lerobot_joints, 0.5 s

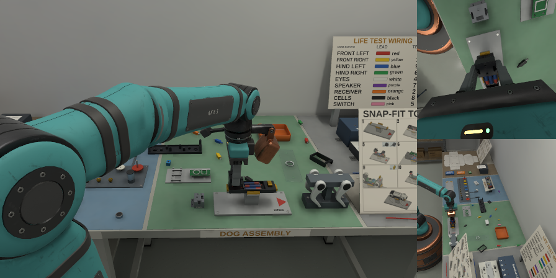R joints 15 -13 118 0 75 57, 496 -118 104, -1 0 -100, 95 30 0, 41. Camera -208 -238 616, 84 24 -48, 27 -96 0
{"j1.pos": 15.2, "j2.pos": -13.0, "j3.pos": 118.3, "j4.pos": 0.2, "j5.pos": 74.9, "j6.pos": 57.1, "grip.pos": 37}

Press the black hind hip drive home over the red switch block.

{"j1.pos": 15.4, "j2.pos": -12.7, "j3.pos": 119.7, "j4.pos": 0.2, "j5.pos": 73.2, "j6.pos": 56.9, "grip.pos": 28}
